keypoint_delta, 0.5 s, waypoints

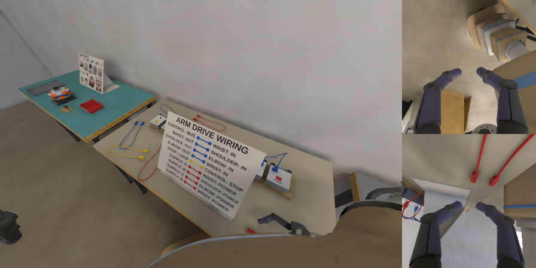R 215 584 89, -66 67 35, -39 10 -92, 26, tips 0 -22 146, 0 21 146. L -312 251 29, 4 98 -22, 100 -4 1, 28, tips 0 23 146, 0 -22 147. Base. Head -18 46. Camera 1487, 0 72 69, 100 0 0

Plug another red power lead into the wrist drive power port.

R488515499526530485522521496i500499500 L500500500504500501495500501t500501500i500500500 B500500500 E499500
